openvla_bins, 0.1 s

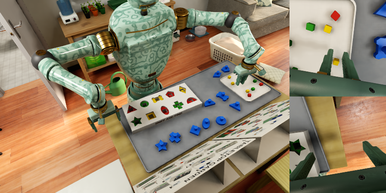R -179 130 816, 9 68 73, -88 40 -27, 110. L 565 -83 1006, 8 68 73, -96 25 -12, 22. Base. Camera 789, -9 -68 -73

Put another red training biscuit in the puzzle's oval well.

128 128 128 128 128 128 255 147 126 128 128 129 129 51 128 128 128
